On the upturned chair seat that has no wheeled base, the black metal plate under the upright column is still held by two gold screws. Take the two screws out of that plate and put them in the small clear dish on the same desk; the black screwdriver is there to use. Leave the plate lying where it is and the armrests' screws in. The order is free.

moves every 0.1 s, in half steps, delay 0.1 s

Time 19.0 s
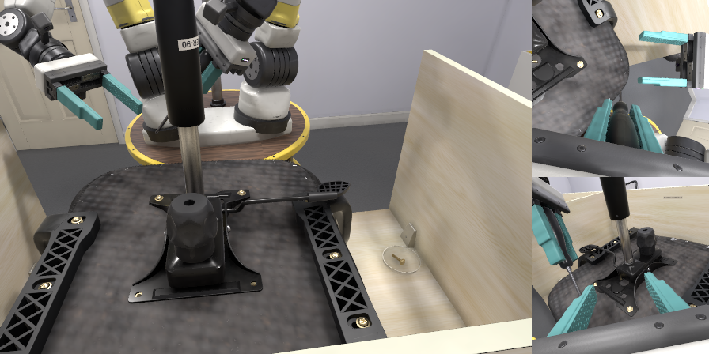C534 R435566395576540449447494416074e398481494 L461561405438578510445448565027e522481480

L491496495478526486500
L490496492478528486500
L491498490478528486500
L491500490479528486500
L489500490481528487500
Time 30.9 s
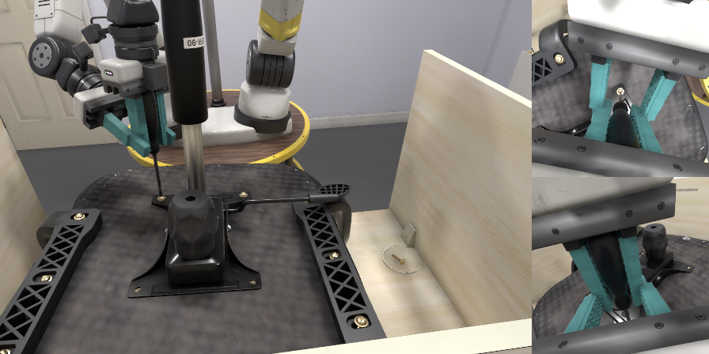C534 R453576385576540449447493416048e407480474 L449578388497600493554508584027e514491451

R500498500 L502534501500494500500
L502534501502488501500
R502498501500494500500 L502534501502474501500
R501498503500488500500 L502534501501462503500
R503498503499484502500 L502534501501454503500
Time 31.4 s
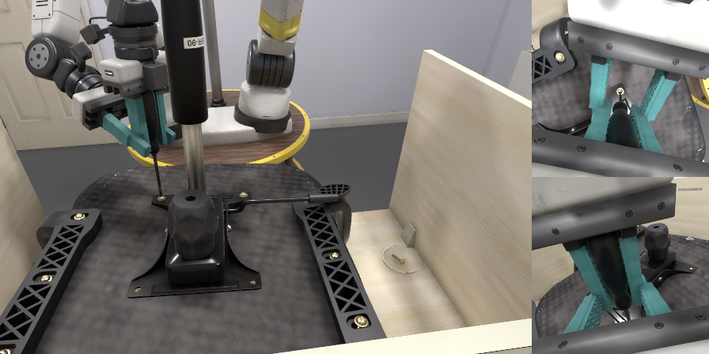C534 R453576386579540454453493412048e409480471 L449578388497600493548507587027e513490452

R503498503499482502500 L502534501502448505500
R503498503500482500500 L502534501502446505500
R501498503500484500500 L502534501503446503500
R501498503500486500500 L502534501503444503500
R501498503500486500500 L504534501502442505500
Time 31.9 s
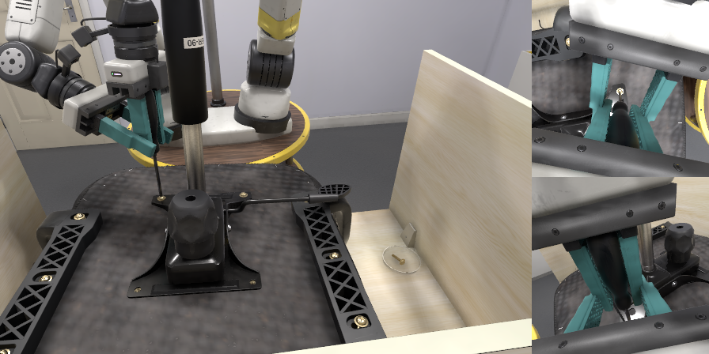C534 R454576387587542474475493403048e412482461 L449578388497600493525507596027e511489453

R501498503500488500500 L504534501502442505500
R501498503500490500500 L502534501503442503500
R501498503500490500500 L502534501503440503500
R502498501500490500500 L504534501502440505500
R502498501502492501500 L504534499502440505500
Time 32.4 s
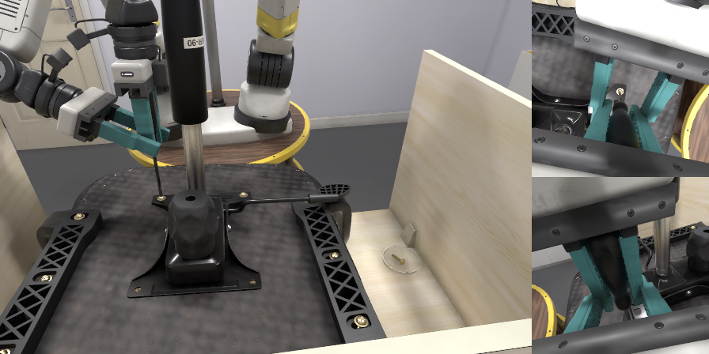C534 R454576388590544497500493400049e416485450 L449578388497600493495507600027e510488454

R500498500500492500500e512508479 L504534501502440505500
R499498502501490498500 L504534501503440503500
R499498502502490501500 L504534501503442503500
R497498501502492501500 L504534501502442505500
R497498501501496503500 L504534501502442505500
